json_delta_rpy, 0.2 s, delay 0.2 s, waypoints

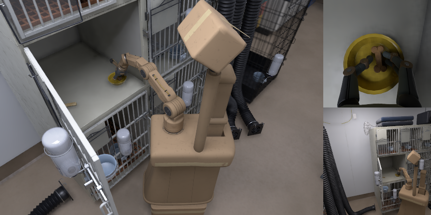R 403 -402 955, 39 -32 -86, -53 -84 7, 22, tips 0 -15 122, 10 18 123, -10 24 123. Camera 146 831 1973, -2 -69 -73, -100 2 0

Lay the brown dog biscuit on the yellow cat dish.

{"arm": {"position": {"x": -0.2, "y": 0.2, "z": 0.6}, "rotation": {"roll": 0.1, "pitch": 0.0, "yaw": 0.2}, "grip": 0.23, "thumb": {"thumb_x": 0.0, "thumb_y": -1.0, "thumb_z": 0.0}, "index": {"index_x": 0.0, "index_y": 1.6, "index_z": 0.1}, "middle": {"middle_x": 0.0, "middle_y": 1.9, "middle_z": 0.3}}}
